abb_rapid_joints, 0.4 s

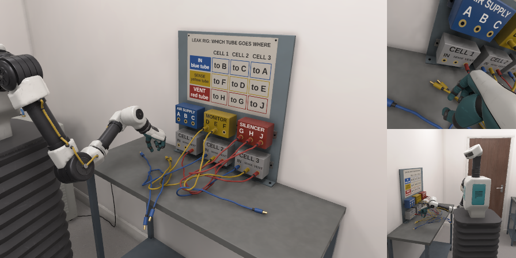R joints 2 21 109 2 -78 52, 459 -364 87, 14 16 -98, 75 -67 0, 7, tips 16 31 124, 16 62 125, 7 43 74, -10 40 66, -21 39 59. Torso joints 443. Base. Camera -557 -994 636, 86 37 -36, 40 -91 1
MoveAbsJ [2.2,21.0,109.4,1.7,-77.5,51.6], vmax, fine, tool0;
g_MoveTo 7.0;
Set_thumb [15.6,30.8,123.9];
Set_index [15.7,62.2,125.0];
Set_middle [6.7,43.3,73.9];
Set_ring [-10.1,40.1,65.7];
Set_little [-21.2,39.5,59.4];
Set_torso [442.5];
Set_base [0.0,0.0,0.0];

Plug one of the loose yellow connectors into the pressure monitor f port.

MoveAbsJ [8.1,26.5,101.8,2.6,-80.0,54.5], vmax, fine, tool0;
g_MoveTo 10.3;
Set_thumb [14.6,28.8,123.9];
Set_index [14.7,65.2,125.0];
Set_middle [6.6,43.5,73.5];
Set_ring [-10.1,40.1,66.7];
Set_little [-21.2,38.5,59.4];
Set_base [-0.1,-0.1,0.0];
